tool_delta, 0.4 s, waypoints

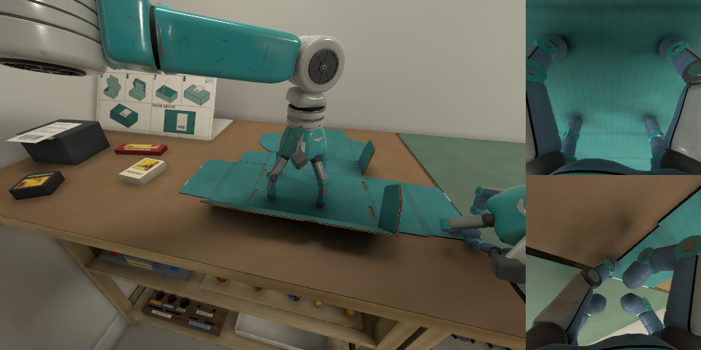R 312 247 194, 11 89 44, 20 -45 87, 6, tips 0 1 123, 19 0 91, 0 20 91, -19 0 91. L 70 245 326, 1 100 0, -85 1 -53, 110, tips 0 61 123, 62 0 123, 0 -62 123, -62 0 123. Base. Head 13 34. Camera 259, 0 56 83, 100 0 0

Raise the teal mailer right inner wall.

R499502506472500500501t500500500i500500501m500500500r500500501 L501502515498500500499t500501500i502500501m500501500r501500502 B500500500 E501499
